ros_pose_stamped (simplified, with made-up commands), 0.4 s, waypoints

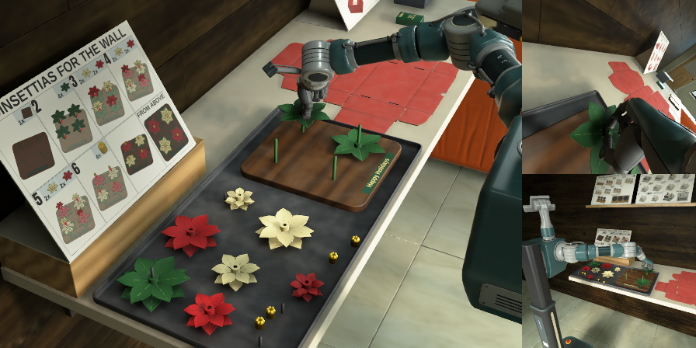R 616 -503 71, 0 -1 -100, 49 -87 0, 5, tips 18 33 106, 19 60 108, 6 45 63, -10 43 56, -22 42 51. Base. Camera 32 806 955, 38 -71 -60, -88 -47 -1
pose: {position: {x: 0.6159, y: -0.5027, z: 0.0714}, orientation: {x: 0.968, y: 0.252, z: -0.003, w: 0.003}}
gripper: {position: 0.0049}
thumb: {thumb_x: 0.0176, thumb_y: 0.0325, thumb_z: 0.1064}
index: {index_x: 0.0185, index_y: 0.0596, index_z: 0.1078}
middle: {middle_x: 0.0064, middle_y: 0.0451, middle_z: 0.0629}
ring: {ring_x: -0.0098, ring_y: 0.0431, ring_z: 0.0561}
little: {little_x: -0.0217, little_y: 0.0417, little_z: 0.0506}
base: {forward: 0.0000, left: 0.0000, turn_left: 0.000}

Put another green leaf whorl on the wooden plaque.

pose: {position: {x: 0.6159, y: -0.5027, z: 0.0274}, orientation: {x: 0.968, y: 0.251, z: -0.003, w: 0.004}}
gripper: {position: 0.0000}
thumb: {thumb_x: 0.0176, thumb_y: 0.0345, thumb_z: 0.1054}
index: {index_x: 0.0195, index_y: 0.0545, index_z: 0.1048}
middle: {middle_x: 0.0064, middle_y: 0.0444, middle_z: 0.0625}
ring: {ring_x: -0.0100, ring_y: 0.0429, ring_z: 0.0560}
little: {little_x: -0.0217, little_y: 0.0417, little_z: 0.0516}
base: {forward: 0.0002, left: -0.0002, turn_left: 0.000}
